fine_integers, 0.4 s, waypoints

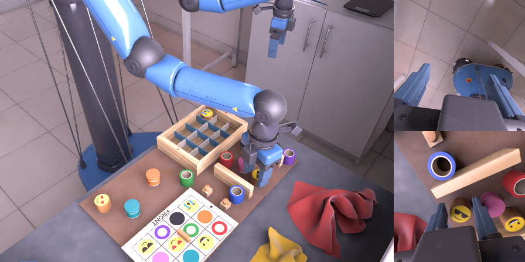R 595 -251 804, 0 0 -100, -85 52 0, 44. L 481 300 855, 0 0 -100, 0 -100 0, 94. Base. Camera 702 -821 1490, -31 65 -69, 90 43 0
59500,-25135,80413,15395,-27349,-14,4369,48067,30033,85508,31415,1,-8,9400,0,0,0

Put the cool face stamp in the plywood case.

59549,-25119,80373,15396,-27350,-14,4176,48066,30032,85508,31416,1,-5,9400,0,-6,5
